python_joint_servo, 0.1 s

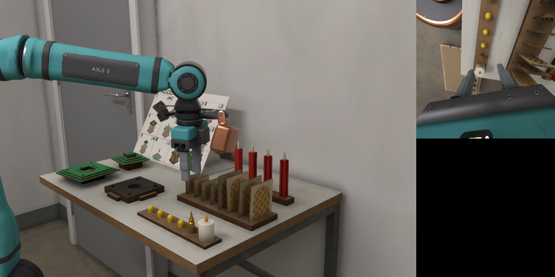R joints 30 -11 110 1 81 24, 483 -239 161, 0 1 -100, 80 59 1, 51. Camera 22 -1142 502, 48 84 -25, 87 -50 -2
arm.servo_j([0.521, -0.184, 1.921, 0.013, 1.409, 0.411])
arm.gripper.move(0.051)

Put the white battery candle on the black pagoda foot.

arm.servo_j([0.606, -0.129, 1.926, -0.004, 1.344, 0.424])
